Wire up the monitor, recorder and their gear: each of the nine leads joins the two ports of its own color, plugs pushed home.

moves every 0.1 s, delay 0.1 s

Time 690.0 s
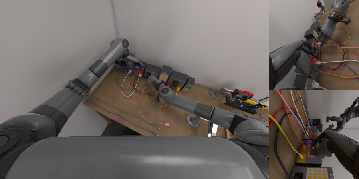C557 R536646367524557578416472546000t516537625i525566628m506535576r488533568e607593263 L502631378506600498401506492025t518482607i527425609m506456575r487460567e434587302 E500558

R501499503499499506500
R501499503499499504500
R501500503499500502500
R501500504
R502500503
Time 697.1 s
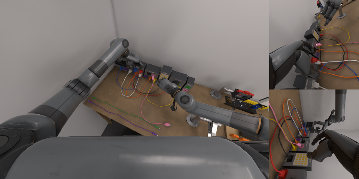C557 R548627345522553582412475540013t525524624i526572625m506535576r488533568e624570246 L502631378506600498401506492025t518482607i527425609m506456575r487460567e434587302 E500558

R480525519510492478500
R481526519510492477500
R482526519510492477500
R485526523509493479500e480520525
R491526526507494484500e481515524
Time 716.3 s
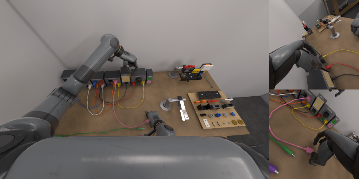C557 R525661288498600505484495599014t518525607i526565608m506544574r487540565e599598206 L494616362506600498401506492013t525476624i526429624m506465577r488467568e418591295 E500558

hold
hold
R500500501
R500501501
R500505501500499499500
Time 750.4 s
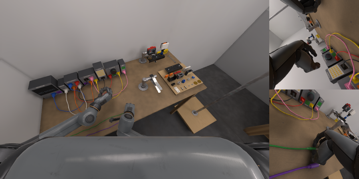C557 R488667306499600507516493598003t518532607i525559609m506544575r487540567e561622229 L448634332472515595404499472014t520474624i525432625m506455615r488467568e382587224 E500558

Rt500502500i500495500
Rt500503500i500495500
R500501500t500500499i500499499
Rt500502498i500498498m500500498r500500498
R500502500t501503498m500500497r500500497
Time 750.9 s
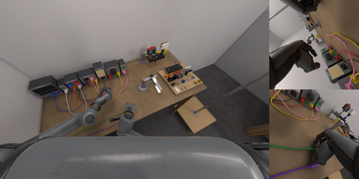C557 R488667306499600507516493598000t517533607i525555609m506544575r487540567e561622229 L448634332472515595404499472014t520474624i525432625m506455615r488467568e382587224 E500558

Rt501504499i500496499m500500497
Rm500500497r500500497
Rm500500497r500500497
R500502500i500497498m500500497
Rm500500497r500500497
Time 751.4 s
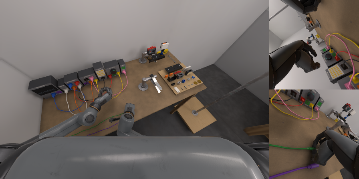C557 R488667306499600507516493598000t517534607i525554609m506544570r487540562e561622229 L448634332472515595404499472014t520474624i525432625m506455615r488467568e382587224 E500558

hold
Rm500500497r500501498
hold
Ri500496498r500501499
R501496500t501507498i499493496 L498497505
R501489500t501511496i499490494m500501499r500501499 L496494512500501500500
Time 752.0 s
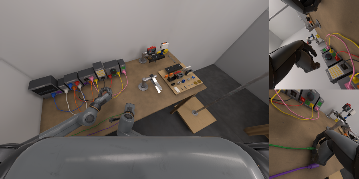C557 R488667306499600507516493598000t517534607i525554609m506544566r487541559e560622229 L448634332472516595404499472014t520474624i525432625m506455615r488467568e382587224 E500558

R500477504500499500500r500501499 L491488523500502500500
R501468510500496500500t502511496i499489494m500501498r500501498 L486481534500502500500
R502467523500490500500i499489493e509501524 L483477542500503500500
R504471537500483500500e514500537 L483474546500503500500
R505475547500479500500e514498541 L490476548500504500500
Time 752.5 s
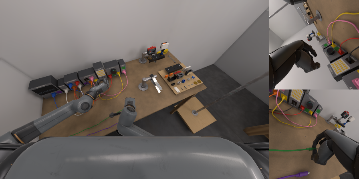C557 R489653313498600507505493600000t516536607i525554609m506545564r486543557e562622233 L442625349476515596403499476014t520474624i525432625m506455615r488467568e379583234 E500558

R506478550499478500500e513496542 L500480544500505500500
R506479552500477500500e514492545 L518494521500505500500
R505482552500476500500 L537512495499504500500
R506485551500476501500 L548521485499503500500
R506488552500477501500 L551520489500503500500e537554490
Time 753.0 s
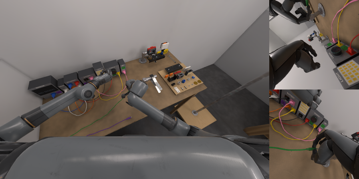C557 R491642340496600504462495592000t516536607i525554609m506545564r486543556e569618257 L451623360484516597401499484014t520474624i525432625m506455615r488467568e380585246 E500558

R506493554500477500500 L552518500500503500500
R507497556500477500500 L552516510500503500500
R507499557500477501500 L552513516500503500500e565545501
R507500555500478501500 L551512519500503500500
R506500546500482501500 L543510517499503500500
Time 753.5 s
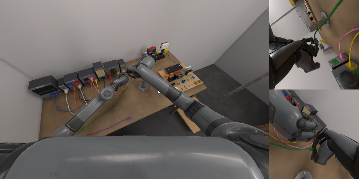C557 R494639370494600501426495567000t516536607i525554609m506545564r486543556e573605283 L480631364489516598401499489014t520474624i525432625m506455615r488467568e407613244 E500558

R505501536500486500500 L533507514
R503501522500491500500 L520505509500501500500
R501500510501496500500 L509501504
R500500503501499500500
L500499499
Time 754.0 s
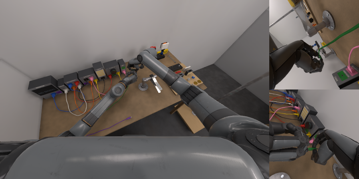C557 R495639384493600501414494551000t516536607i525554609m506545564r486543556e567593297 L494634369492515598400499492014t520474624i525432625m506455615r488467568e422618251 E500558

R501500499500500500500
hold
hold
L500500500
R500500500
Rt504510495i499488492
